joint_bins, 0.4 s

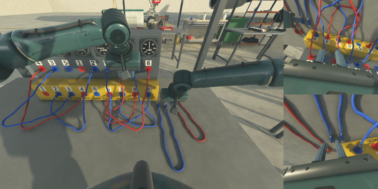R joints 106 35 -117 108 72 -62 78, 517 -138 60, 42 1 -91, -2 100 0, 31. L joints 104 26 -85 101 80 -91 73, 504 61 219, 43 -1 -90, 2 100 0, 31. Torso joints 360. Base. Head 0 40. Camera 115 0 449, 77 0 -64, 0 -100 0

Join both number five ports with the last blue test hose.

123 126 127 123 124 131 128 72 128 128 128 128 128 128 128 71 128 128 128 128 128 128
